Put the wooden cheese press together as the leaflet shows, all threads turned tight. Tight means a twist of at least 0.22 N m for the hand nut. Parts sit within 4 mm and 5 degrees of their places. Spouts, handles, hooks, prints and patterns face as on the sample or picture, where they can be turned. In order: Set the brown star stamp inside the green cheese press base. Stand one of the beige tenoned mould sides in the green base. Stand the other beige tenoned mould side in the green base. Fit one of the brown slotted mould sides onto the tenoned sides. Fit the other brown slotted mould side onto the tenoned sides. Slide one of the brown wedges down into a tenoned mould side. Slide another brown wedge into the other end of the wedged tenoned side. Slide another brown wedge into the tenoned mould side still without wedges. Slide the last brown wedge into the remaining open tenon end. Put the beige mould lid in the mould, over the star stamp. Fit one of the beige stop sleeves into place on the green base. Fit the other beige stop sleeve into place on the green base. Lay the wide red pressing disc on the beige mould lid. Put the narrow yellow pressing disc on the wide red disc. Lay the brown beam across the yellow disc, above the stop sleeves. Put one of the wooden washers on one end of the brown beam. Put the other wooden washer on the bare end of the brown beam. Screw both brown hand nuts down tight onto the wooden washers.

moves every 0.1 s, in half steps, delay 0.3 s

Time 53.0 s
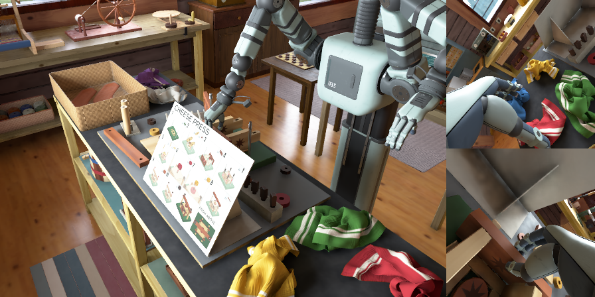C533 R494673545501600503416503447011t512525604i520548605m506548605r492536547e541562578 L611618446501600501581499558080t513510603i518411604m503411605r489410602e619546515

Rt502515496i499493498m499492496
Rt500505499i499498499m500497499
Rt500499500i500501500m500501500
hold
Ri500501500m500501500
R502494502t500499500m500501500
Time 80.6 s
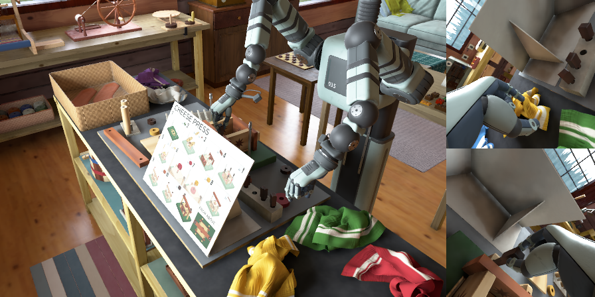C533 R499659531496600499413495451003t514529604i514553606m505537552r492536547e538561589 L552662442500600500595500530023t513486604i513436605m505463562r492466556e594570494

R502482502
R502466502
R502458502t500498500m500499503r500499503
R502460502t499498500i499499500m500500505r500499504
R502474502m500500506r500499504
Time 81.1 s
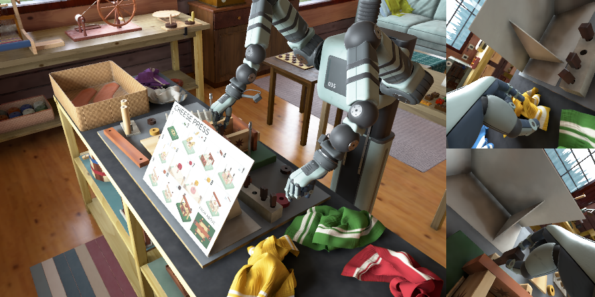C533 R499657531496600499413496451007t514527605i514555606m505537552r492536547e539559591 L552662442500600500595500530023t513486604i513436605m505463562r492466556e594570494

Ri499500500m500500505r500499505
Rt500499500i499500500m500500502r500499504
Rt500499500m500500502r500499503
Rm500500502r500500502
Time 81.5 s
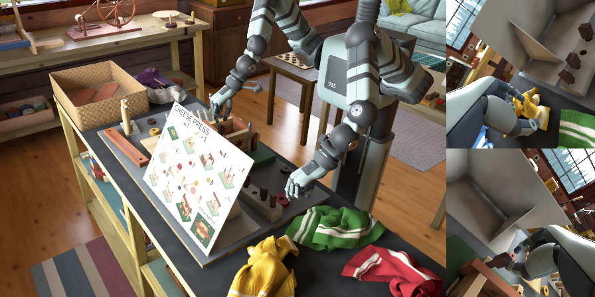C533 R499651531496600499413495451008t513525605i514555606m505537557r492535551e541557593 L552662442500600500595500530023t513486604i513436605m505463562r492466556e594570494

R502498502r500500501
Rt500504500i500496500m500500502
Rt500505500i501494500
Rt500505500i501494500
Rt500505500i501494500
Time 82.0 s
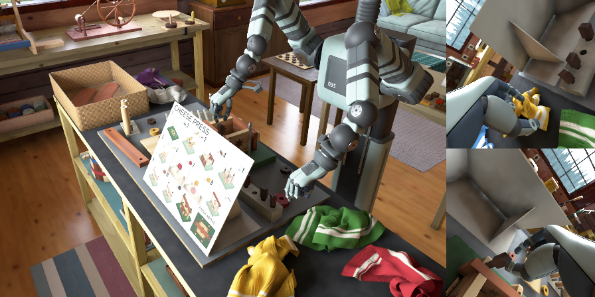C533 R499651531496600499413496451009t513524605i513555606m506537561r492534555e541557593 L552662442500600500595500530023t513486604i513436605m505463562r492466556e594570494

R500504502t500505500i501494500
R498516500t500505500i501494500
R498524498t500505500i501495499
R500524500t500504500i500497499
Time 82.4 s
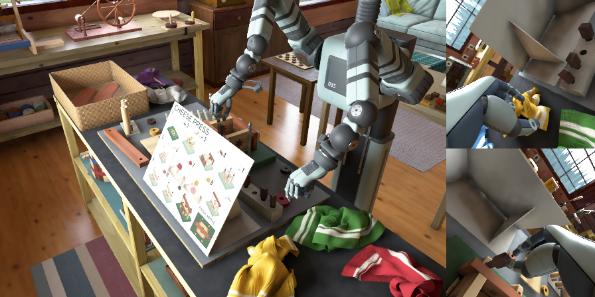C533 R499651531496600499413496451001t513529605i514549606m506537562r492534555e541557593 L552662442500600500595500530023t513486604i513436605m505463562r492466556e594570494

R502524502t500506498i500493498
R505534505t501508497i501491497m500500498r500500498
R505542505m500500497
R503548505r500500497
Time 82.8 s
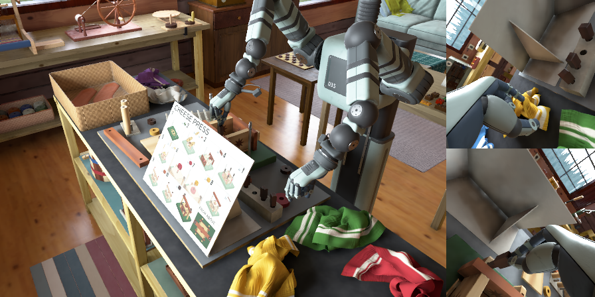C533 R499654530495600498413495451000t512534605i514543606m506537562r492534555e539559591 L552662442500600500595500530023t513486604i513436605m505463562r492466556e594570494

R503542505m500500497
hold
R506520507m500500498r500501498
hold
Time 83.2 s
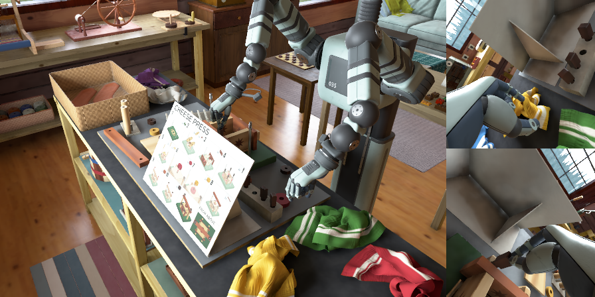C533 R499658530494600498413494451000t512535604i514544606m506537559r492534553e538561589 L552662442500600500595500530023t513486604i513436605m505463562r492466556e594570494

hold
R503500505
R503488505
hold
